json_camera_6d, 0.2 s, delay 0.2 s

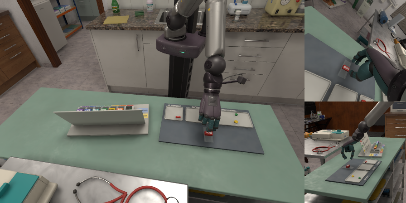R 239 94 649, 4 72 69, -17 69 -70, 27, tips 15 25 124, 24 68 126, 6 68 125, -10 40 66, -21 39 59. Base. Camera 1414, -4 -72 -69
{"arm": {"position": [0.239, 0.094, 0.649], "rotation": [0.984, 0.088, -0.155, -0.172, 0.690, -0.703], "gripper": 0.027, "thumb": [0.015, 0.025, 0.124], "index": [0.024, 0.068, 0.126], "middle": [0.006, 0.068, 0.125], "ring": [-0.010, 0.040, 0.066], "little": [-0.021, 0.039, 0.059]}, "base": [0.000, 0.000, 0.000]}

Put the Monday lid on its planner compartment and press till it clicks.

{"arm": {"position": [0.243, 0.109, 0.659], "rotation": [0.984, 0.088, -0.154, -0.172, 0.690, -0.703], "gripper": 0.028, "thumb": [0.015, 0.025, 0.124], "index": [0.024, 0.068, 0.126], "middle": [0.006, 0.068, 0.125], "ring": [-0.010, 0.041, 0.066], "little": [-0.022, 0.039, 0.059]}, "base": [0.000, 0.000, 0.000]}
